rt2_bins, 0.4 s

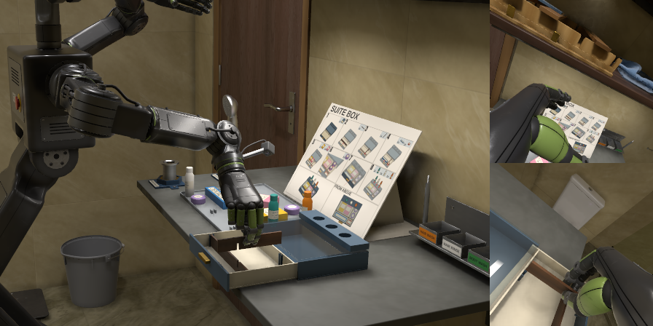R 290 -630 83, 0 -6 -100, -4 -100 6, 0, tips 15 40 124, 23 54 125, 6 53 125, -10 43 56, -22 42 51. L 369 -123 549, 29 -87 -39, -95 -31 -2, 96, tips 15 12 123, 21 -106 124, 4 -106 125, -13 -107 122, -28 -104 102. Camera -328 -1829 598, 44 86 -25, 89 -45 2

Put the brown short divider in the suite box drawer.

0 127 125 122 128 128 125 255 127 127 129 128 128 128 128 128 128 128 128 128 128 128 128 128 128 128 128 128 128 0 128 128 128 128 128 128 128 128 128 128 128 128 128 128 128
